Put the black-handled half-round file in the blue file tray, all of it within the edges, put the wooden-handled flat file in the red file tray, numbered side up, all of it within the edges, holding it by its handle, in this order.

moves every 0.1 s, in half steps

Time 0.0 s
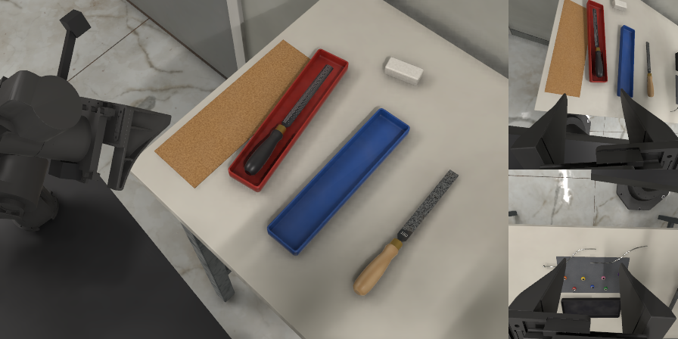C563 R563665233500600500436500577075 L454663353559578522576456453075

hold
L504500502494490499500
L510502503485476496494
L516502505473458493500
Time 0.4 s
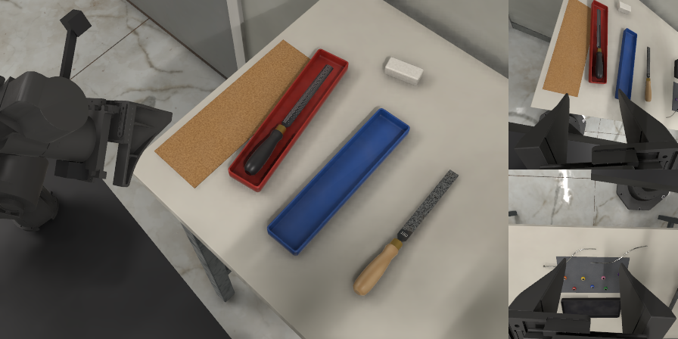C563 R564665233500600500436500577075 L455663353558578523580452463069

L522504506463442490496
L526506506457432489500
L526508506455428489495
L529512506455426489500
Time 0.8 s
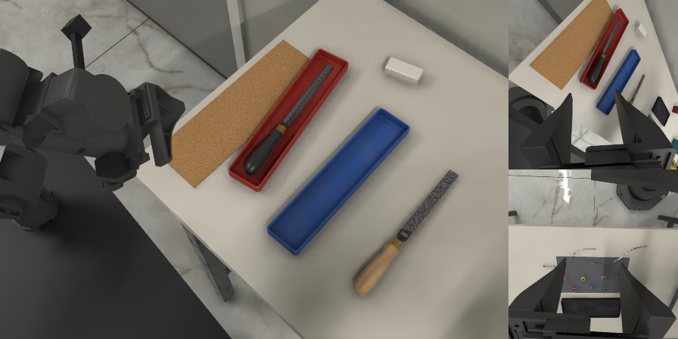C563 R563665233500600500436500577075 L460665355552581525581444513060

L530510508453424487496
L530512508455424486500
L529512506455422486496
L529512506459424488500
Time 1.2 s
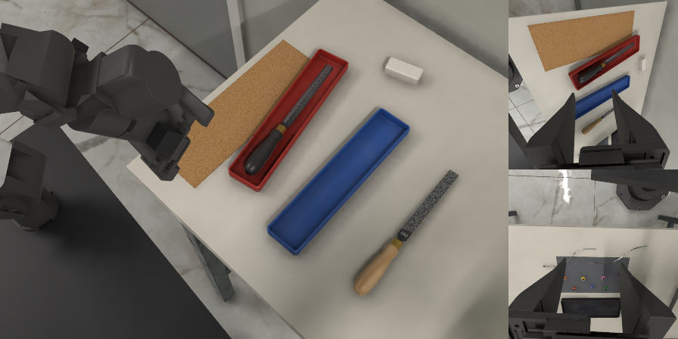C563 R563665233500600500436500577075 L464666356547584526561447559052

L531514505459422488496
L531516505461422487500
L529518506462422485496
L529518506462420485500
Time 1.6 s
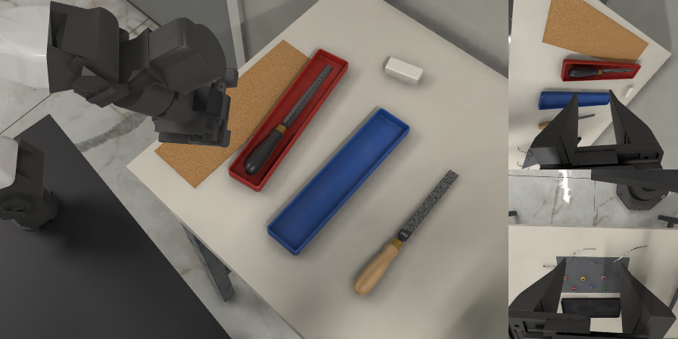C563 R563665233500600500436500577075 L470670357540588526512467594044

L531520505464418484496
L532520506465418486500
L529522506465418486496
L529522506468420486500
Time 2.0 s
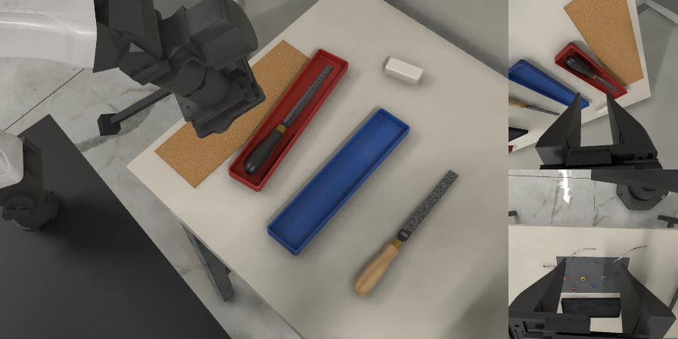C563 R563665233500600500436500577075 L475674358534590526459490591036

L530524508469420485497
L543534511472424488500
L558550512475432489500
L561556512483452493500
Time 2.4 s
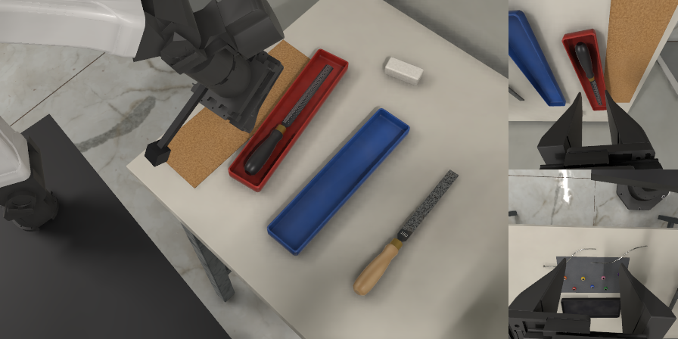C563 R563665233500600500436500577075 L484681360529593525422508563033

L553550511489472495500
L535536507
L517518503499496498500
hold
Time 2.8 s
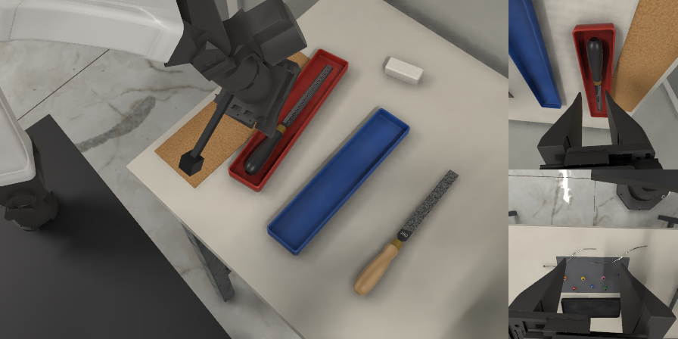C563 R563665233500600500436500577075 L490687361528593524418510556033

hold
L501504502
L500518500498500501500
L499536498
L498552497496502501500
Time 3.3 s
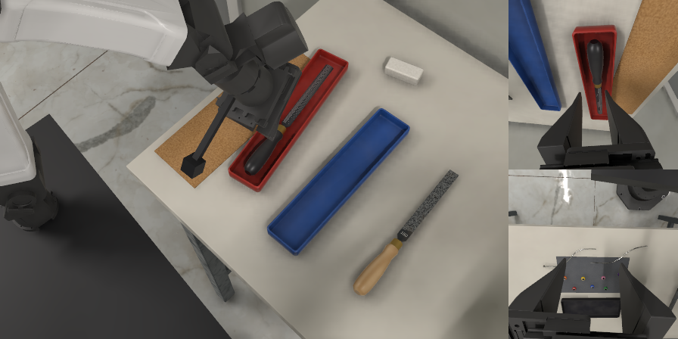C563 R563665233500600500436500577075 L490689361528593524418510556033

L499560498
L500558500
L502550503
L505544506
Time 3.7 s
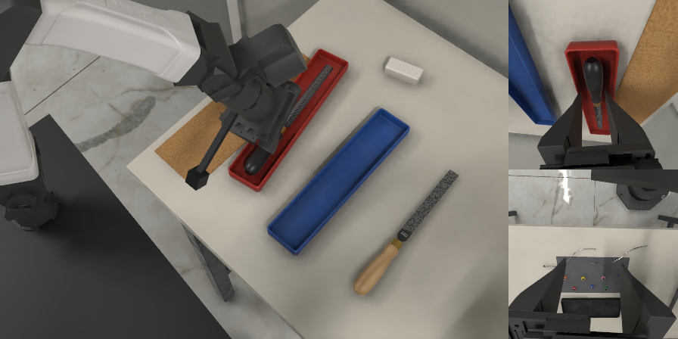C563 R563665233500600500436500577075 L489699361528594522418511556033

L503536508
L502524506
L502514503
hold
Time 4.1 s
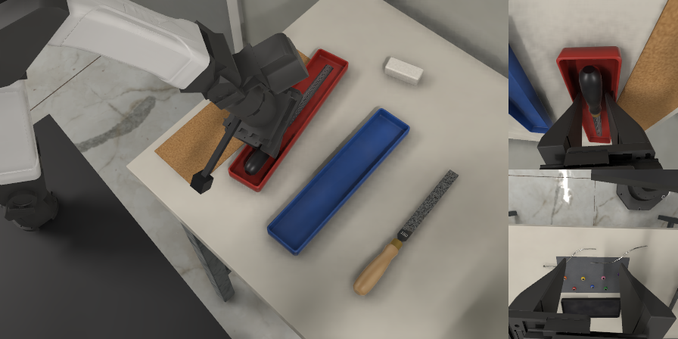C563 R563665233500600500436500577075 L490705362528593522418511556033

hold
L500502500500502500467
hold
hold
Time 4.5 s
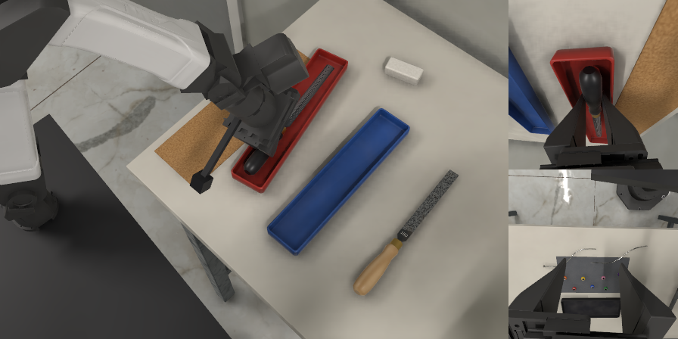C563 R563665233500600500436500577075 L490705362528594522418511557023

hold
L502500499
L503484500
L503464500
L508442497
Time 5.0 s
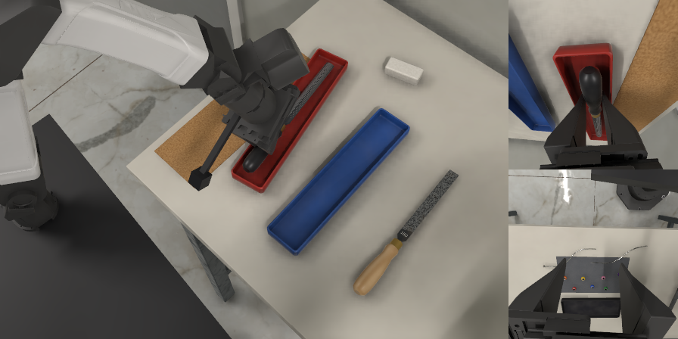C563 R563665233500600500436500577075 L490702362527594522418510557023

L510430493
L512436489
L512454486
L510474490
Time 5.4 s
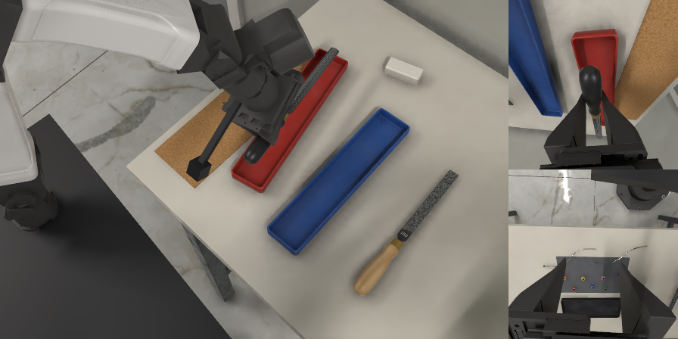C563 R563665233500600500436500577075 L491691360527594521418511557023

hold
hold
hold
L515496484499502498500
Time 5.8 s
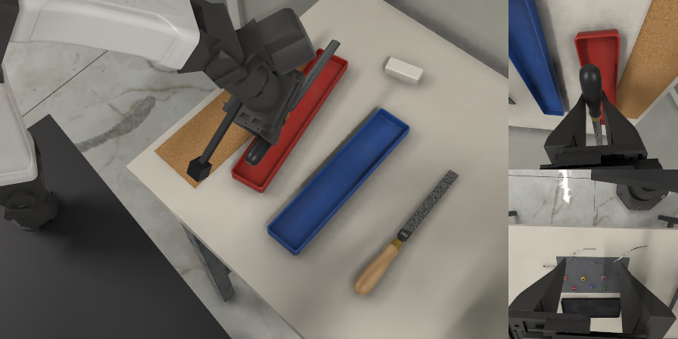C563 R563665233500600500436500577075 L492691359527594521419511557023

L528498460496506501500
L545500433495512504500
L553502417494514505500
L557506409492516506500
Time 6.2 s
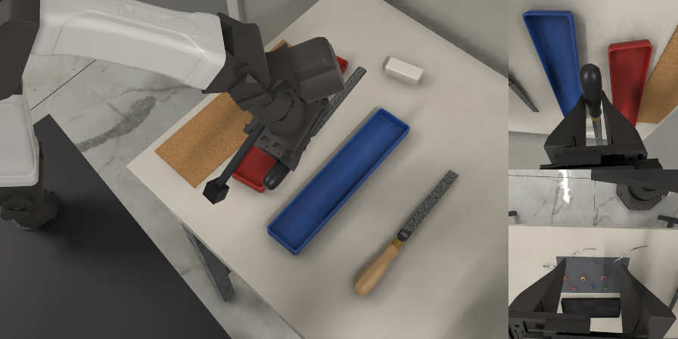C563 R563665233500600500436500577075 L500691346526595515423511563023

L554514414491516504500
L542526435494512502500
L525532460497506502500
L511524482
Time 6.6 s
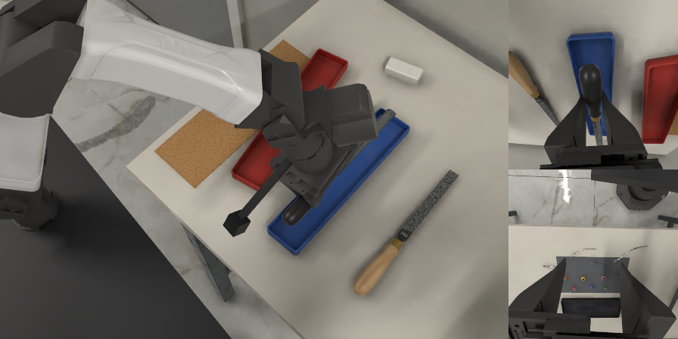C563 R563665233500600500436500577075 L506695335524597510427511567023

hold
hold
hold
L506514501
L506528501
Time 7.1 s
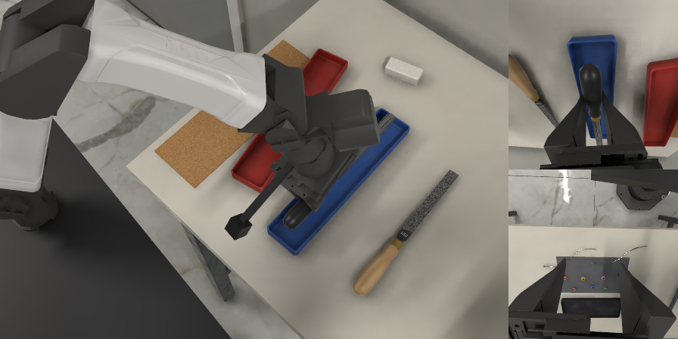C563 R563665233500600500436500577075 L506696335524597510427511567023

L504534499
L504534499
L504532502
L503528500
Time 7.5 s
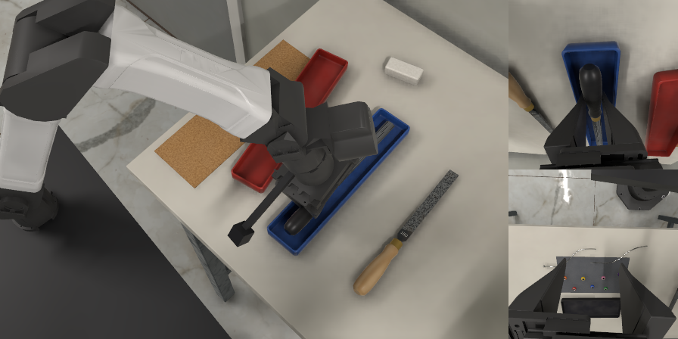C563 R563665233500600500436500577075 L506702335524597510427511567023

L503516500
hold
hold
L503502500500500497510
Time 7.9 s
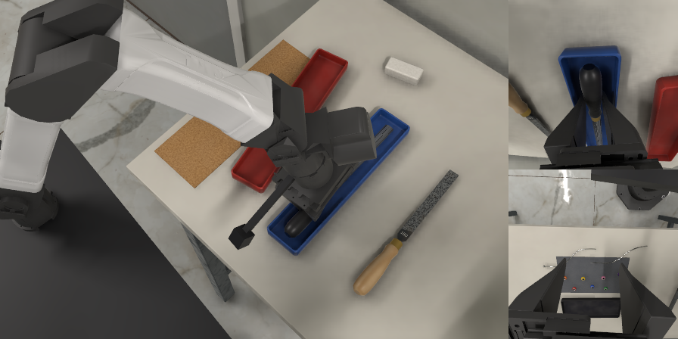C563 R563665233500600500436500577075 L506705335524597510427511567023

L503502500500500497508
hold
hold
L501500502
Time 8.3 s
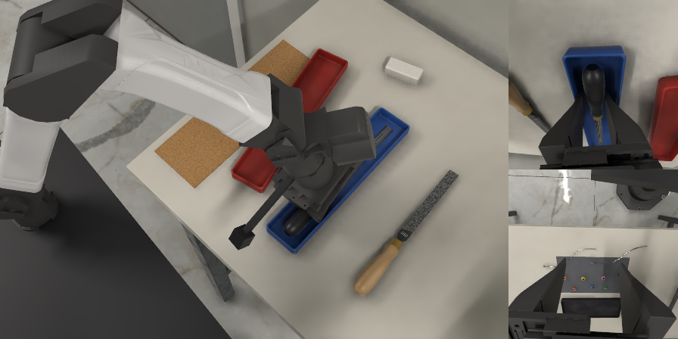C563 R563665233500600500436500577075 L506705335525596509427512567031

L500484503
L500462500
L505438494
L514424485502498499504
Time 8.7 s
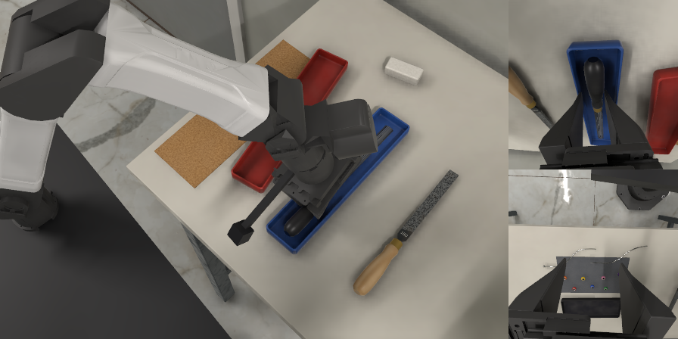C563 R563665233500600500436500577075 L507699334525596510427512567031

L530434463503498498500
L545454440505498496509
L558474423506498495500
L562490418506498495512
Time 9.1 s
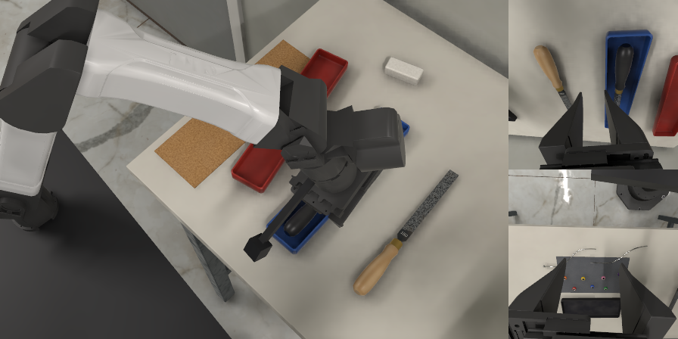C563 R563665233500600500436500577075 L514689325527595512427512567031

L561502421506498495500
L557510426506498495500
L541520448505498496500
L525526467
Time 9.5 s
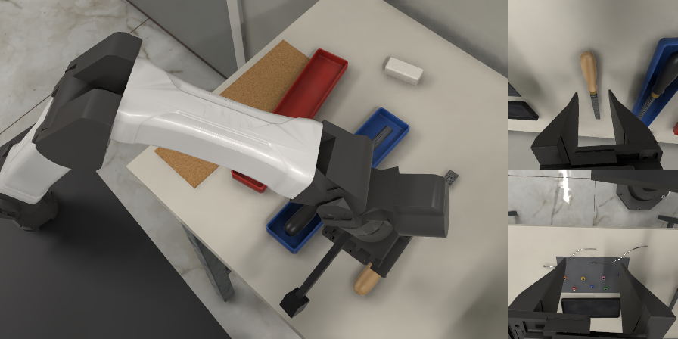C563 R563665233500600500436500577075 L525691312530594516426512567043

L511522485
hold
hold
hold
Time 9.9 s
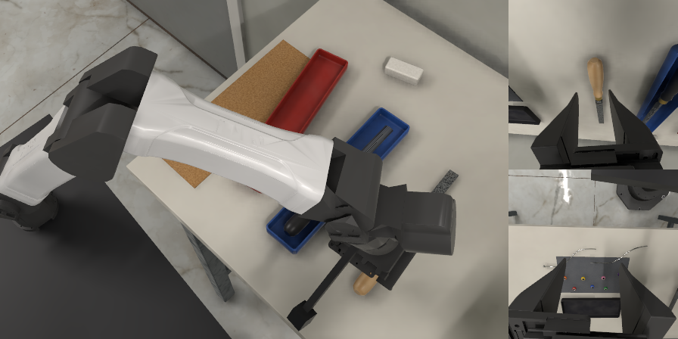C563 R563665233500600500436500577075 L526693310530594517426512567043

L509516509
L517532517
L519542519
L513544515
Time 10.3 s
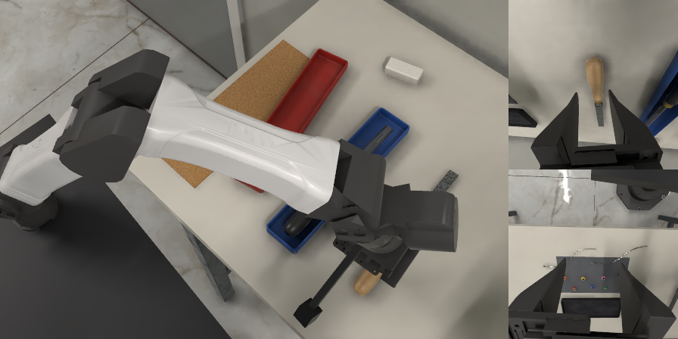C563 R563665233500600500436500577075 L528698312530594517426512566043

L511542512
L509538509
L505526504
L501516502
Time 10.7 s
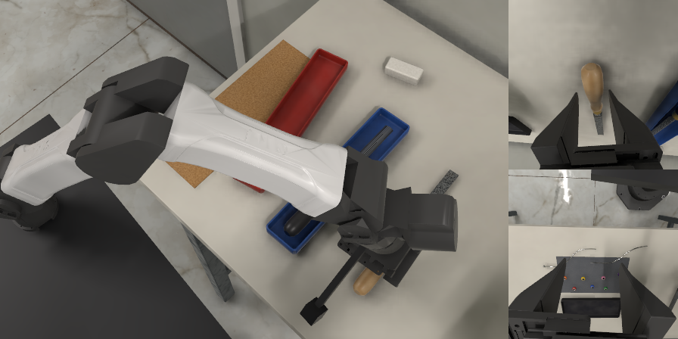C563 R563665233500600500436500577075 L530705314530594517426512566043

hold
hold
hold
L500504500500500500460
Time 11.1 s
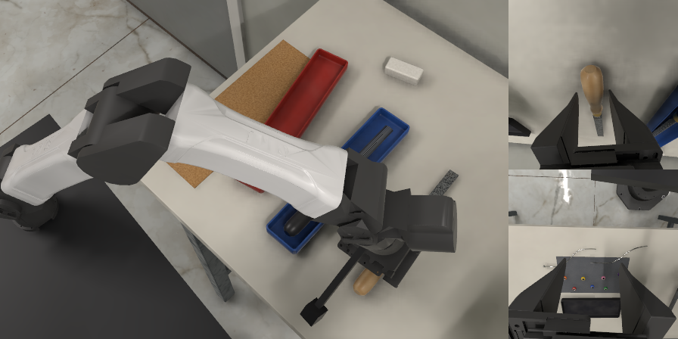C563 R563665233500600500436500577075 L530705314530594517426512566040

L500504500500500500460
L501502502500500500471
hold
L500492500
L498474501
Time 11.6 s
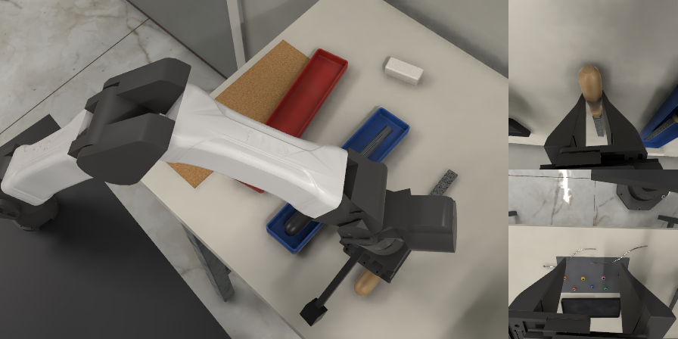C563 R563665233500600500436500577075 L530705314530594517426512566023

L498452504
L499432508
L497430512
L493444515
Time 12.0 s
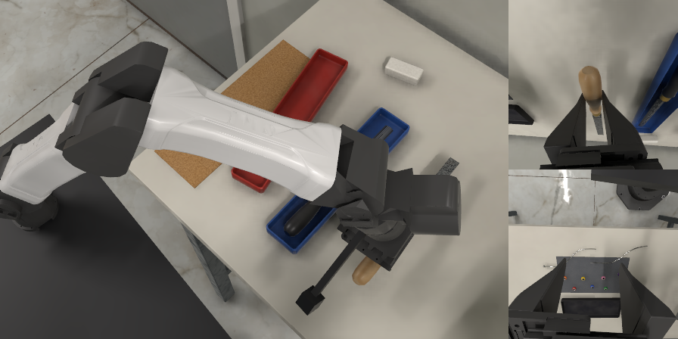C563 R563665233500600500436500577075 L528694315530594517426512566023

L494464512
hold
L502490503
hold
hold
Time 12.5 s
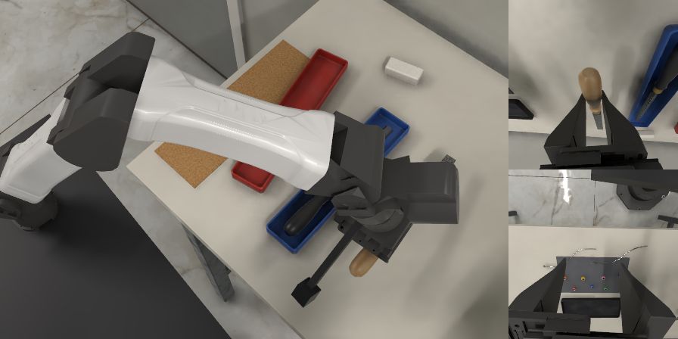C563 R563665233500600500436500577075 L527691316530594517426511566023

L489494518
L474492539503498498500
L456492562505494496500
L446490576504492495500
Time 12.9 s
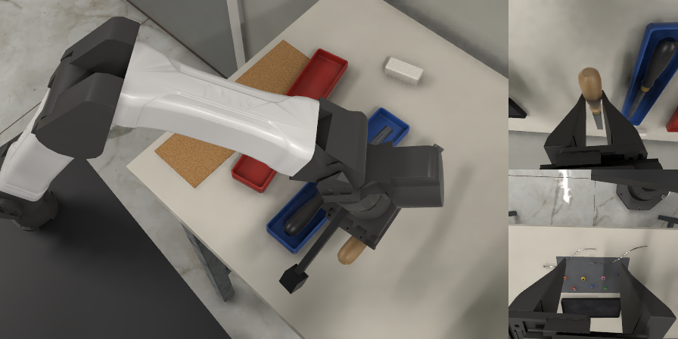C563 R563665233500600500436500577075 L522690322529594518425511565023

L438492585505492494500
L433492591506490495500
L432494594506490495500
L431492595506490495500
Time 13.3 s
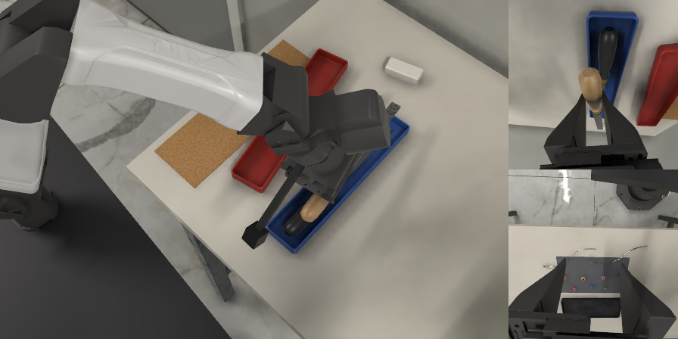C563 R563665233500600500436500577075 L510689338530593522421511561023

L431492595506492495500
L432492594506492495500
L436500589506492495500
L442510580504492495500
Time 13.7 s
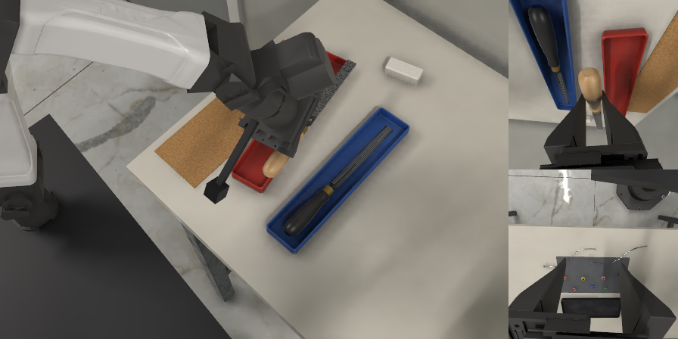C563 R563665233500600500436500577075 L496689355530591527418510557023

L458522558504494495500
L478526534
L493520515
hold
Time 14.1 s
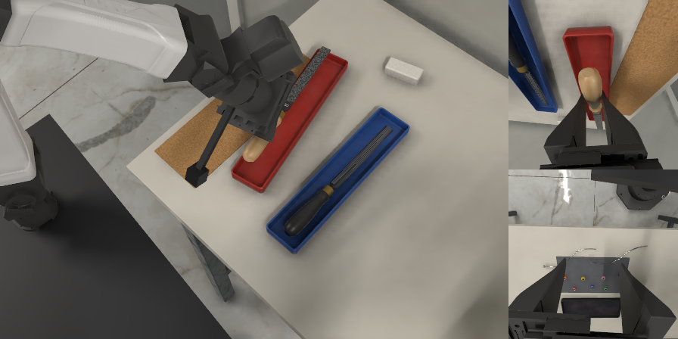C563 R563665233500600500436500577075 L490693362530591528417511555023

hold
hold
L507514500503502498500
L509532496
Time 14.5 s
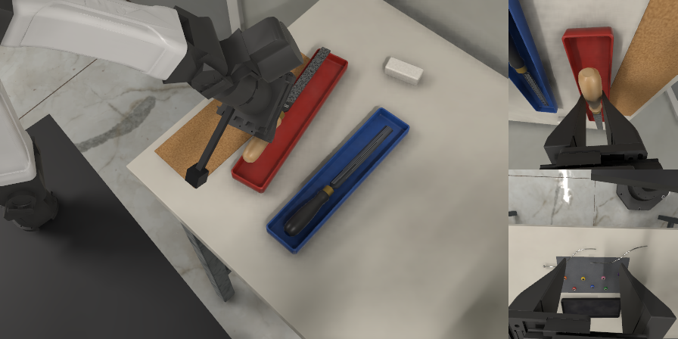C563 R563665233500600500436500577075 L490694362531591529417511555023

L508542497505502496500
L507540500
L507536502
L506530505
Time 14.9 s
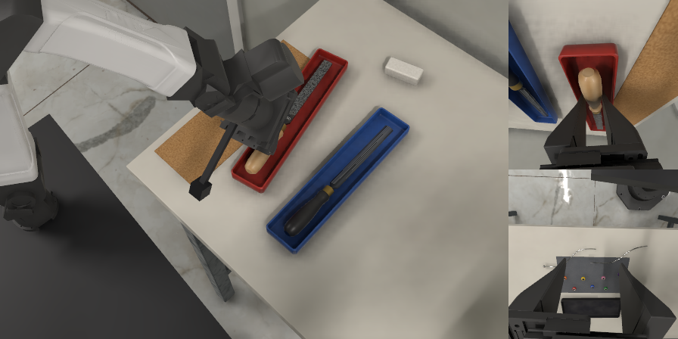C563 R563665233500600500436500577075 L490702361531590529418510556023

L506518505
hold
hold
hold
L502500503502500499510
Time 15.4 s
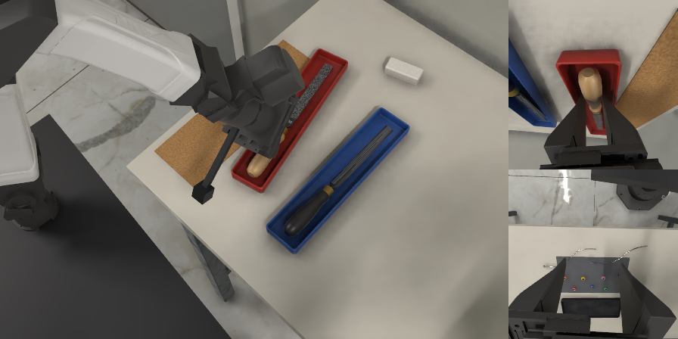C563 R563665233500600500436500577075 L491704361532590530418511556023

L502500503502500499508
hold
hold
L501490502
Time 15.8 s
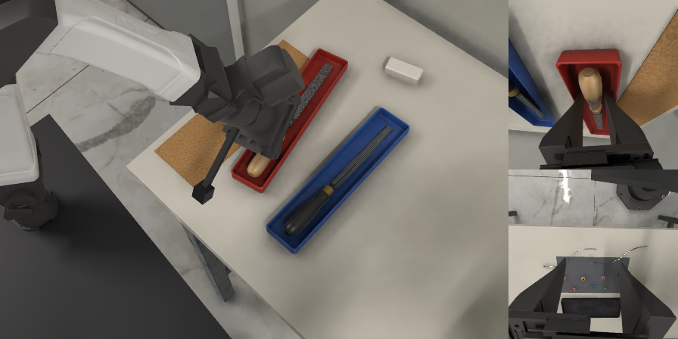C563 R563665233500600500436500577075 L491704362532590530418511556031

L504468502
L500442500500500500504
L493418498
L476406490500500500517
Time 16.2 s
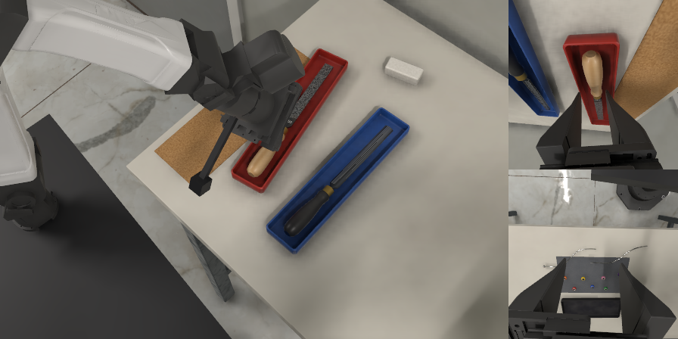C563 R563665233500600500436500577075 L491695361532590530418511556035

L453402487
L434408481500500500518
L424420476
L426438477501500502507
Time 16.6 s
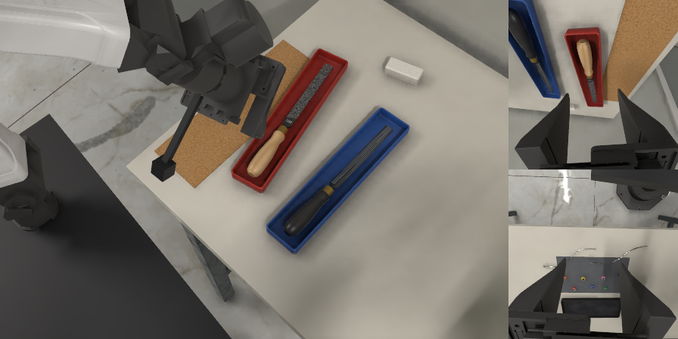C563 R563665233500600500436500577075 L481678358533590530418512556068

L440454482
L460470489
hold
hold
